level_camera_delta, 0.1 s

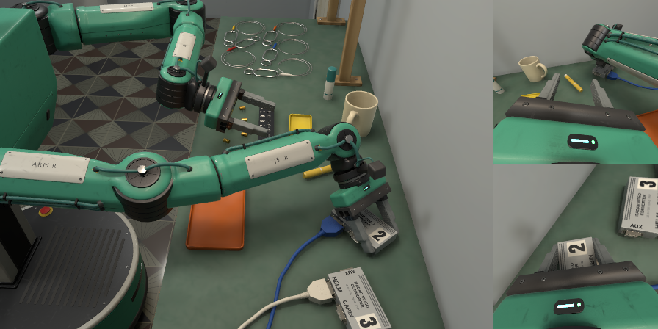R 270 677 519, 43 70 -57, -80 0 -60, 65. L 46 551 738, 95 23 -22, -27 24 -93, 62. Camera 696, 1 68 73, 100 -1 0

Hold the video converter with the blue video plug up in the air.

R500494500500500500490 L501500496500500500500
